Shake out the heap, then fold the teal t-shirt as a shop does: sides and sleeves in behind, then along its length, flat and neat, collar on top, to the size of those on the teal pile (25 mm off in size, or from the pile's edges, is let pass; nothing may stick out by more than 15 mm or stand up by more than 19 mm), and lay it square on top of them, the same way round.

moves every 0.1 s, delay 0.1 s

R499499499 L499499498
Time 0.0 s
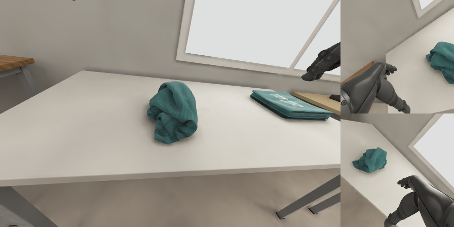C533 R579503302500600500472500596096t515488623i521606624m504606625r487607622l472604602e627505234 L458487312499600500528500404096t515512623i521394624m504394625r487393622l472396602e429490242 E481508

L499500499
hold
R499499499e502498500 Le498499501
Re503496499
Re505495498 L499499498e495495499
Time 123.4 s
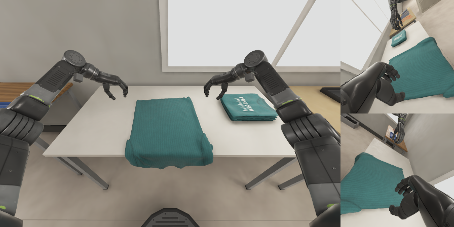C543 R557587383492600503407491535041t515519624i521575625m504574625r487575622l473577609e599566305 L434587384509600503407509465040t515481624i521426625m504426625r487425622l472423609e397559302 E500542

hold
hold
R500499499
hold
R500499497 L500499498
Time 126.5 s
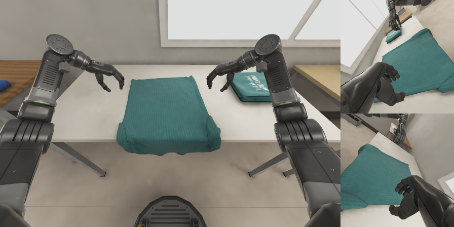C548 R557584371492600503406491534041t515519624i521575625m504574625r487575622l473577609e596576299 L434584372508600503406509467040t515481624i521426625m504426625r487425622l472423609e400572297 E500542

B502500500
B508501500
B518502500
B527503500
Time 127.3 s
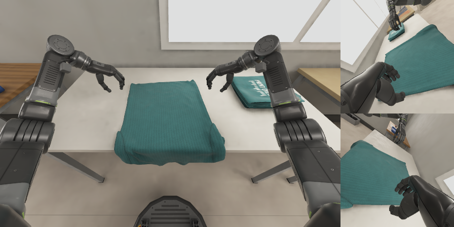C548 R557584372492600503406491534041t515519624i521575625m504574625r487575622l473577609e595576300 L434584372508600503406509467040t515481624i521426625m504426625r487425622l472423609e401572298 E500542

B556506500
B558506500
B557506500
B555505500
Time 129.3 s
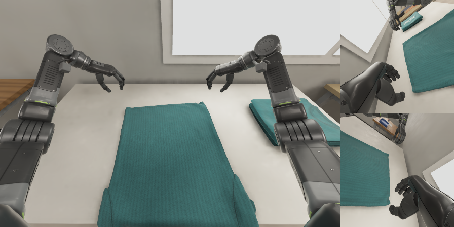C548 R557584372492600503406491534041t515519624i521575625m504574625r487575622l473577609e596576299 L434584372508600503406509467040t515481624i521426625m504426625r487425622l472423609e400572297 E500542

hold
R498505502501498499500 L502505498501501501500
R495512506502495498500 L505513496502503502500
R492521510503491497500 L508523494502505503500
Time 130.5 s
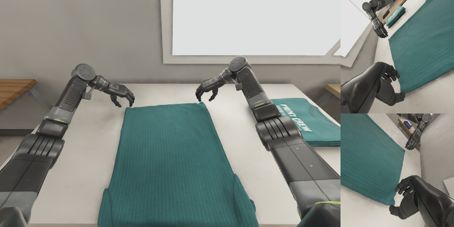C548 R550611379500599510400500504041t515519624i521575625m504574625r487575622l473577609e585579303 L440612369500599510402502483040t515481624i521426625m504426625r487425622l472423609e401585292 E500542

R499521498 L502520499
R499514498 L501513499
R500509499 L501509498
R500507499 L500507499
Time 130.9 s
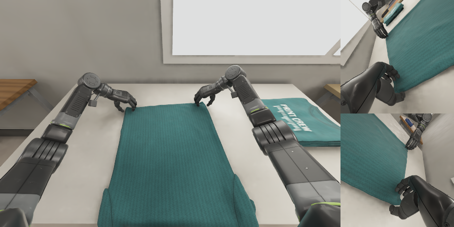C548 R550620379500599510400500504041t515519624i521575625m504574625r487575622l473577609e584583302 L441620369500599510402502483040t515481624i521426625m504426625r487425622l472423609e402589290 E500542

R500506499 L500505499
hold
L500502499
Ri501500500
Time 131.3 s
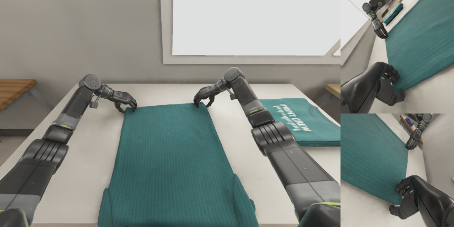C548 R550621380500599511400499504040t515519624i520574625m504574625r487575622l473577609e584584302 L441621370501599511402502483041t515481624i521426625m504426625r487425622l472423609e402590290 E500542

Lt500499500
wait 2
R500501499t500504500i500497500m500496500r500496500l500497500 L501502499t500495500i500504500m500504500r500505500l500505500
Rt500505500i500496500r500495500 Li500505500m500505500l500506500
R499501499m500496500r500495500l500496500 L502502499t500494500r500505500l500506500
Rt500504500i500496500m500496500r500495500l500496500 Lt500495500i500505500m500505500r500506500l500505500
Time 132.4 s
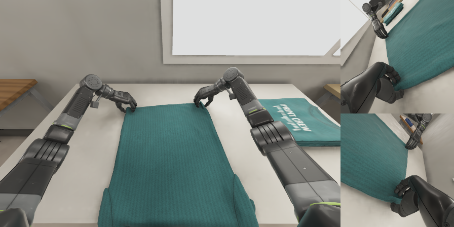C548 R548621380500599511400499504026t515527624i521568625m504566625r487565622l473570610e583584302 L442621370501599511402502483025t514474625i521433625m504435625r487436622l472434609e403590291 E500542

R499500499t500504500m500496500r500495500l500495500 Lt500494500i500505500m500505500r500506500l500505500
Rt500504500i500497500m500496500r500495500l500494500 Lt500494500i500505500m500505500r500506500l500504500
R499500499t500504500i500497501m500496500r500495500l500494500 L501501499t500494500i500505500m500505500r500506500l500505500
Rt500504500m500496500r500495500l500494500 Lt500494500i500506500m500505500r500506500l500505500
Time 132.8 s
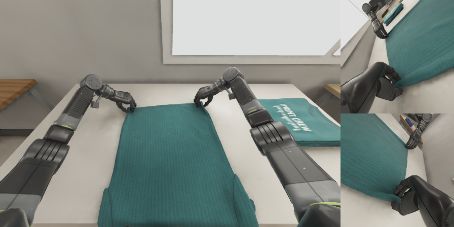C548 R548621380500599511400499504017t515531624i521565625m504562625r487559622l472563610e583584302 L442621369501599511402503483012t515467625i521438626m504441625r487444622l472440609e403590290 E500542

Rt500505500i500496500m500495500r500495500l500494500 L501501499t500494500i500506500m500505500r500506500l500505500
Rt500505500i500495500m500495500r500495500l500494500 Lt500494500i500506500m500505500r500506500l500505500
R501501499t500505500i500495500m500495500r500495500l500494500 Lt500493500i500507500m500505500r500505499l500505500
Rt500505500i500495500m500495500r500495500l500494500 Lt500491499m500506500l500505500
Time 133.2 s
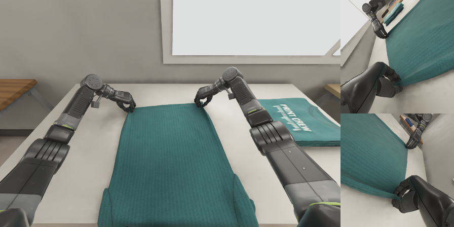C548 R547621380500599511400499504007t515537625i521561625m504557625r487553622l472555610e583584302 L443621370501599511402503483003t515462626i521443627m504446626r487451622l472446609e403590291 E500542

Rt500505500i500494500m500495500r500495500l500495499 Li500503499m500506500l500504500
Rt500506500i501494500m500494500 Lt500489496i500509497m500504498
Rt500508499i501493499m500493499 Lt502475490i499516494m501507495
Ri500492499m500493499 Lt504464483i498523491m501510493
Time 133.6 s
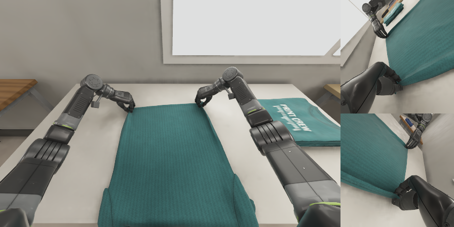C548 R547621380500599511400499504001t515539626i521556626m504553627r487548622l472549609e583584303 L443621370501599511402503483000t515461626i521444627m504448627r487453621l472451609e403590291 E500542

Rt500505498i500494499m500497498 Lt504460480i498524489m501512493
Rt501518494i499490497m501493497 Lm501512494
Rt503532487i498484493m501490494
Rt504542480i498481490m501487493
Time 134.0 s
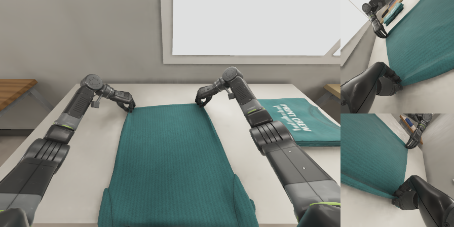C548 R547621380500599511400499504000t515538626i521552626m504551627r487547622l472549609e583584303 L443621370501599511402503483000t515461626i521445627m504447626r487453621l472451609e403590291 E500542

hold
hold
Rm502488494
Ri499478490 L500502499
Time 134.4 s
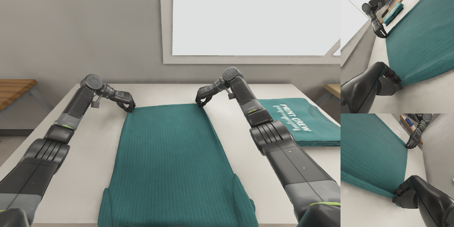C548 R548621380500599511400499504000t515542625i520555627m502550626r487547622l472549609e582583303 L443621370501599511402502483000t515460626i520445627m504447627r487453621l472451609e403590291 E500542

R501501499 L500501499
R501499499 L500499500
R501497500 L499497500
R501494500 L499494500
R501491501 L499491500
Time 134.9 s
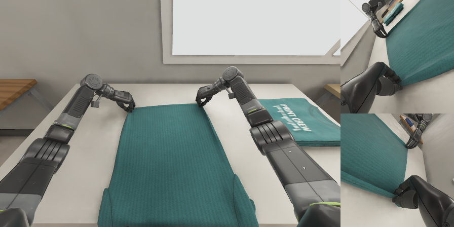C548 R548621380500599511400499504000t515543625i521556627m502549626r487547622l472549609e583583303 L443620370501599511402502483000t515460626i520445627m504447627r487453621l472451609e403590291 E500542

R502489500 L500489501
R502490500 L500490501
R501493500 L500493500
R500496500 L500496500
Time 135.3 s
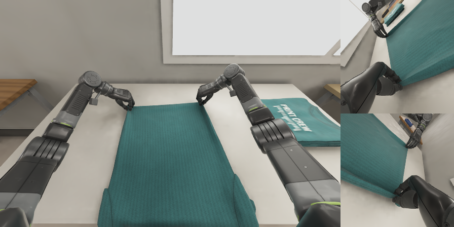C548 R548618380500599510400500504000t515543625i521556627m502549626r487547622l472549609e583582303 L442617370500599511402502483000t515460626i520445627m504447627r487453621l472451609e403589291 E500542

hold
hold
R501499499
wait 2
R501499500 L501499501
R502500502501500500500 L502500504501501500500
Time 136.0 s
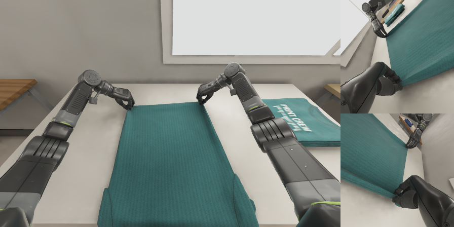C548 R548617381500599510400500504000t515543625i521556627m502549626r487547622l472549609e582581303 L442616370500599510402502483000t515460626i520445627m504447627r487453621l472451609e403588292 E500542

R504500505502500500500 L503500509502502501500
R505500508502500500500 L505501513503502501500
R506500509503500500500 L506501516503502501500
R506500509503501500500 L506501516503502500500
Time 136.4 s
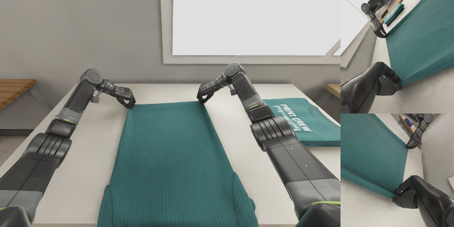C548 R550617383500599512400500504000t515543625i521556627m502549626r487547622l472549609e582579304 L443617374500599513401502485000t515460626i520445627m504447627r487453621l472451609e406587294 E500542

R506500509503501500500 L505500516503502500500
R506500510503501500500 L505500516503502500500
R506500510503501500500 L505500516503502501500
R506500509503501500500 L505500516504502501500
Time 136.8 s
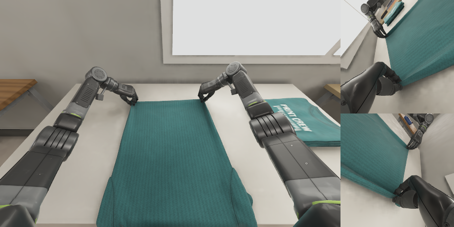C548 R551617387500599515400499505000t515543625i521556627m502549626r487547622l472549609e580577306 L445617380500599516401503487000t515460626i520445627m504447627r487453621l472451609e411584299 E500542

R505500509504501500500 L506500516504502501500
R505499509504501500500 L505499516504502501500
R506500509504501500500 L505499516504502501500
R506499510504501500500 L505500516504502501500
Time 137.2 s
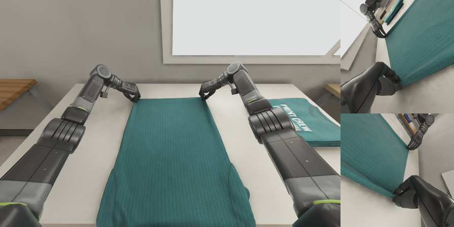C548 R554618392500598520400499506000t515543625i521556627m502549626r487547622l472549609e578574307 L448618388500598521400502491000t515460626i520445627m504447627r487453621l472451609e417580303 E500542

R505499509504501500500 L505500516504502500500
R505499509504501500500 L505499516504502500500
R505499507503501500500 L504498513503502501500
R503499505503501500500 L503498510503501501500
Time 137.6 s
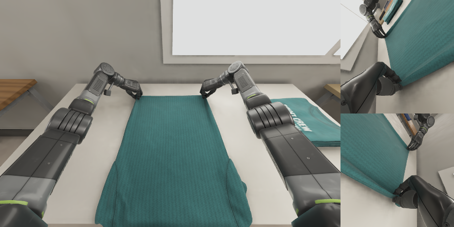C548 R556618396500597525400498507000t515543625i521556627m502549626r487547622l472549609e575569309 L449618395501597525400502494000t515460626i520445627m504447627r487453621l472451609e425573308 E500542

R501498501502501500500 L502498504
R501499499
Re493489503
hold
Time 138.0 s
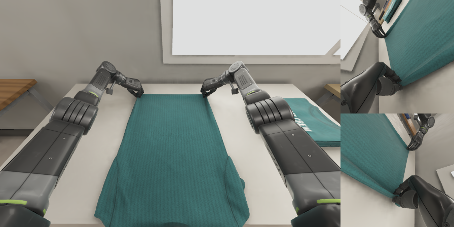C548 R557618398500596528400498509000t515543625i521556627m502549626r487547622l472549609e573565310 L450618398500596528400502495000t515460626i520445627m504447627r487453621l472451609e430566311 E500542

hold
hold
hold
hold
L500499497
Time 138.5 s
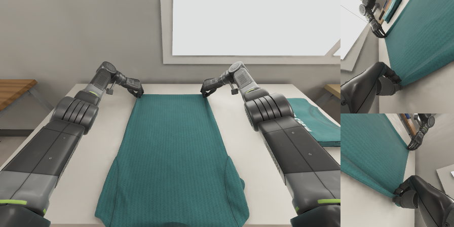C548 R557619399500596528400498509000t515543625i521556627m502549626r487547622l472549609e571563311 L450618399500596528400502495000t515460626i520445627m504447627r487453621l472451609e431566311 E500542

hold
R498493496e501501501 L500494497500501500500
R497486496499499500500e501497501 L501487497e508485504
R495481496499498500500e500495501 L505481497499502500500e504488503
R493481496499498499500e500496502 L507481496499502501500
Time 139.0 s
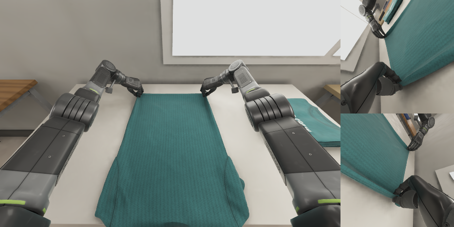C548 R556616398500596527400498508000t515543625i521556627m502549626r487547622l472549609e572563311 L451616399501596527400502496000t515460626i520445627m504447627r487453621l472451609e432563312 E500542

R489483496499498499500e500498501 L510482496499502501500
R487483496500498500500 L512482496
R485485495500498500500 L515485495499501500500
R483486495499498500500 L517487495499502500500
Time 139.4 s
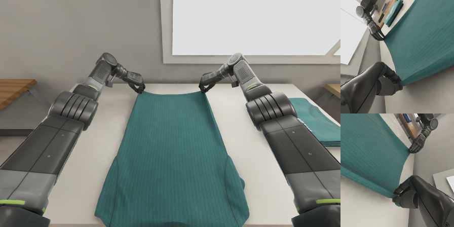C548 R552609398500597526400499505000t515543625i521556627m502549626r487547622l472549609e572562311 L455609398500596526400501498000t515460626i520445627m504447627r487453621l472451609e432562312 E500542

R481489495499498500500 L520489495
R479491496499498500500 L521490495499502501500
R478493495499498499500 L521493495
R476494496499498499500 L523494496499502500500
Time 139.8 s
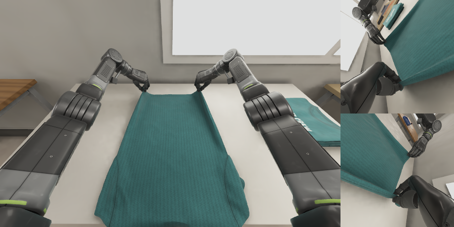C548 R545605397500597525400499502000t515543625i521556627m502549626r487547622l472549609e571562311 L462605397500597525400500501000t515460626i520445627m504447627r487453621l472451609e434562312 E500542

R477497495499498499500 L523498495
R476500495500498500500 L523499495500502500500
R478502495500498500500 L523503494
R478505495499498500500 L522504495499502501500
